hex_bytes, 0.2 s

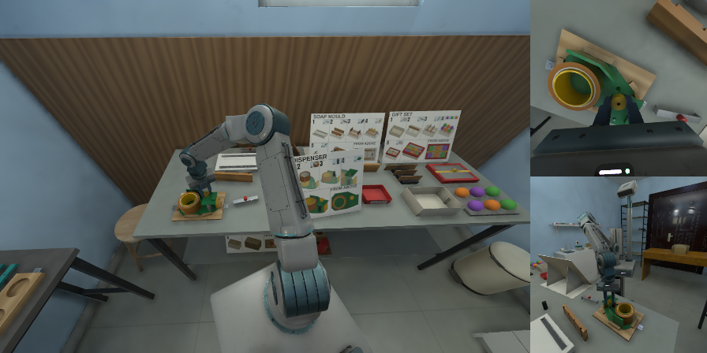R -274 646 519, 0 100 0, 84 0 54, 25. Base. Head -25 46. Camera 732, 0 72 70, 100 0 0

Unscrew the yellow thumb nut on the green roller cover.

7FB7ED7F481C7FD7E7ADF800800800800800
